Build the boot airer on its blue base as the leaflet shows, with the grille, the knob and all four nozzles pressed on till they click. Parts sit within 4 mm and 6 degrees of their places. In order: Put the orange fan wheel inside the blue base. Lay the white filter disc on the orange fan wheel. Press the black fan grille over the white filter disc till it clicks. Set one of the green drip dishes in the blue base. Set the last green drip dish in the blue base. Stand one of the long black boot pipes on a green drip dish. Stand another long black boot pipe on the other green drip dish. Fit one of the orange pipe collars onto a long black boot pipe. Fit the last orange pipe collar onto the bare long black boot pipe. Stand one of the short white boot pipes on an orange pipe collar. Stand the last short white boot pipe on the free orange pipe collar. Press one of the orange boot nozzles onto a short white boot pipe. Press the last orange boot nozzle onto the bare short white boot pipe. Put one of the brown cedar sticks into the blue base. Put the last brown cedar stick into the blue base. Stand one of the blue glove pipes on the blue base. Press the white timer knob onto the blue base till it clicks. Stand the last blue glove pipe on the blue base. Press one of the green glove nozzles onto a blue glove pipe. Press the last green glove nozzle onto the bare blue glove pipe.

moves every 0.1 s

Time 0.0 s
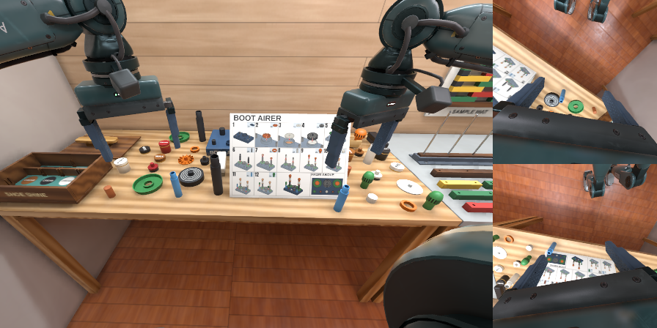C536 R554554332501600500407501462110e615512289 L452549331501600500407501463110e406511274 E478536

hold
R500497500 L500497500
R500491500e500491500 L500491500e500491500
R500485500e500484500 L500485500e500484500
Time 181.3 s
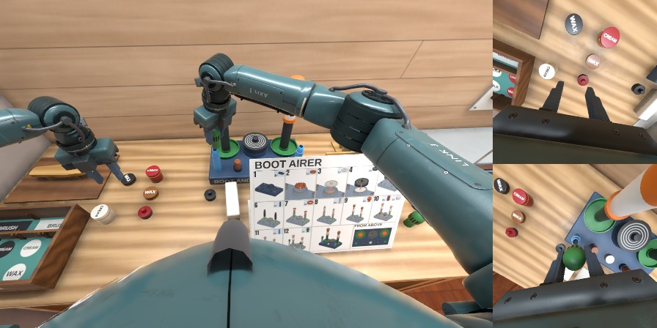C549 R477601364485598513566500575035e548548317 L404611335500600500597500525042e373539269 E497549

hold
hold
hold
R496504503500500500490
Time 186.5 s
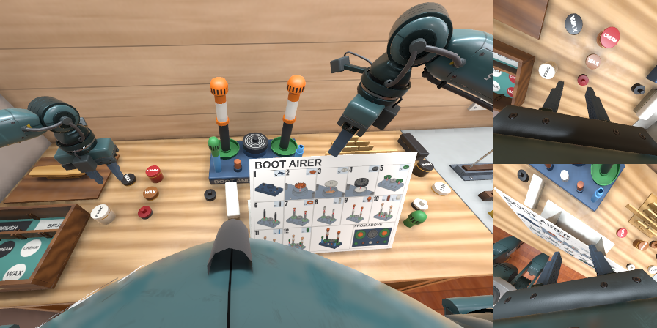C549 R555575329492599507566500575053e618539288 L404611335500600500597500525042e372539269 E497549

R550506485498500498500
R551507487
R551509488499500499500
R550511488498500498500
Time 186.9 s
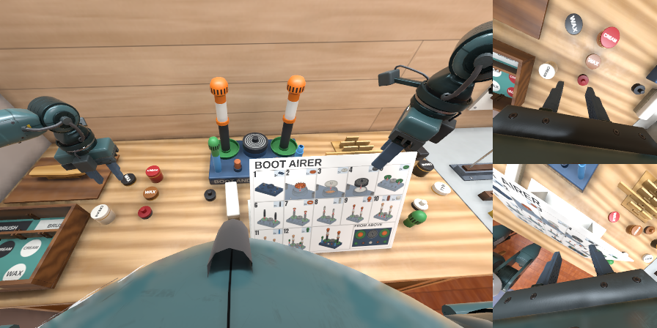C549 R577578323494600505566500575053e629538268 L404611335500600500597500525042e372539269 E497549

R550513490
R549515492499500498500
R549518492
R548521493499500499500
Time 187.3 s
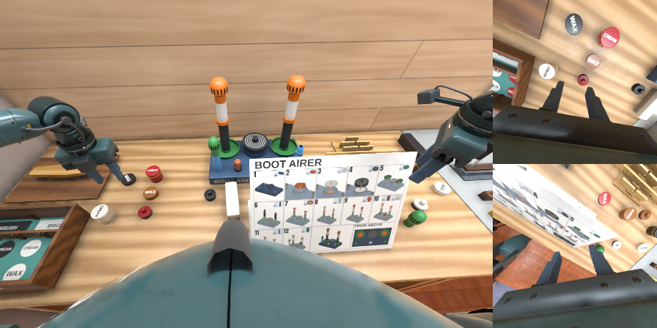C549 R599586319496600503566500575053e633535251 L404611335500600500597500525042e373539269 E497549

R547524495499500498500
R545527496499500498500
R543530497
R540534498499501499500
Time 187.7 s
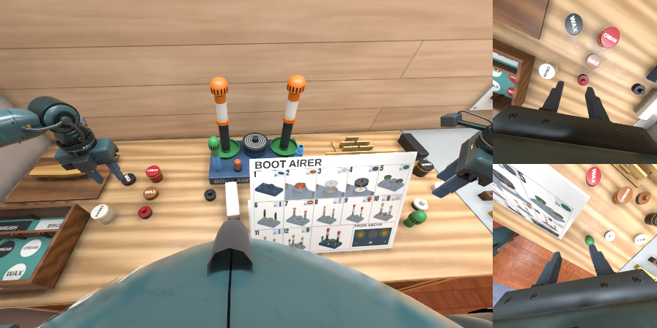C549 R619598317498600501566500575053e634533243 L404611335500600500597500525042e373539269 E497549

R535539500
R529543501499500499500
R523546502
R517547502500500499500
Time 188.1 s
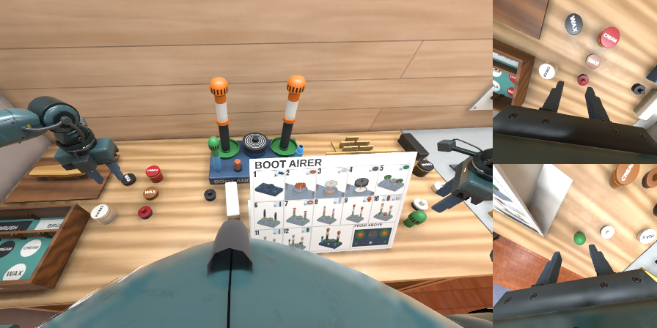C549 R631618317499600500566501575053e634535246 L404611335500600500597500525042e373539269 E497549

R510542501
R505534500
R502519500
hold
